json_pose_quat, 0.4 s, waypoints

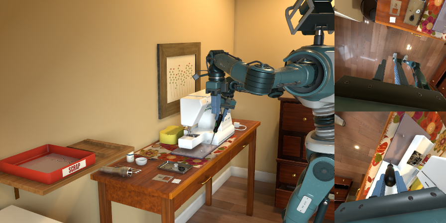R 519 -143 944, 30 -3 -95, 74 64 21, 25. L 358 328 1095, 1 0 -100, 1 -100 0, 24. Base. Camera -138 1598 1382, 48 -85 -21, -87 -49 -2
{"right": {"position": [0.519, -0.143, 0.944], "rotation": [0.146, 0.419, 0.895, 0.051], "gripper": 0.025}, "left": {"position": [0.358, 0.328, 1.095], "rotation": [0.002, 1.000, 0.003, 0.003], "gripper": 0.024}, "base": [0.000, 0.000, 0.000]}

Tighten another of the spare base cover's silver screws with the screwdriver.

{"right": {"position": [0.520, -0.143, 0.943], "rotation": [0.108, 0.749, 0.645, 0.106], "gripper": 0.000}, "left": {"position": [0.358, 0.327, 1.095], "gripper": 0.025}}
